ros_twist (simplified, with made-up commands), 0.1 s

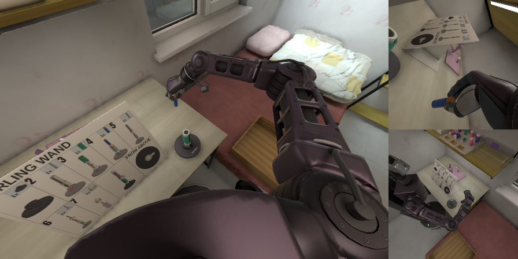R 536 -15 927, 26 10 -96, -14 99 7, 10, tips 13 27 104, 17 48 105, 4 51 106, -10 44 102, -23 46 92. Base. Camera 116 -16 1357, 49 -10 -87, -20 -98 0

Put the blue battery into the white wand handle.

twist: {linear: {x: -0.022, y: 0.000, z: 0.013}, angular: {x: 0.01, y: 0.00, z: 0.04}}
gripper: {position: 0.000}
thumb: {thumb_x: 0.000, thumb_y: 0.000, thumb_z: 0.000}
index: {index_x: 0.000, index_y: 0.000, index_z: 0.000}
middle: {middle_x: 0.000, middle_y: 0.000, middle_z: 0.000}
ring: {ring_x: 0.000, ring_y: 0.000, ring_z: 0.000}
little: {little_x: 0.000, little_y: 0.000, little_z: 0.000}
cmd_vel: {linear: {x: 0.000, y: 0.000}, angular: {z: 0.00}}
